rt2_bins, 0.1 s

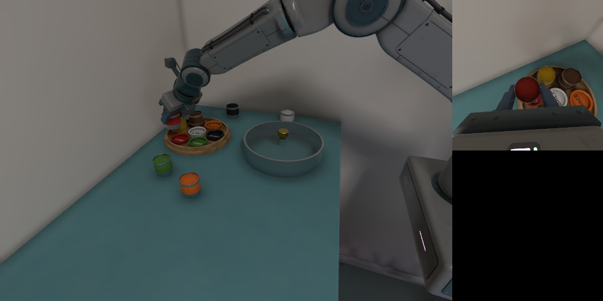R 836 -9 967, 61 -23 -75, -35 -94 1, 49. Base. Camera 401 565 1294, 34 -76 -55, -92 -38 -5

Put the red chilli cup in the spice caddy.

0 128 127 128 128 128 128 165 128 128 128
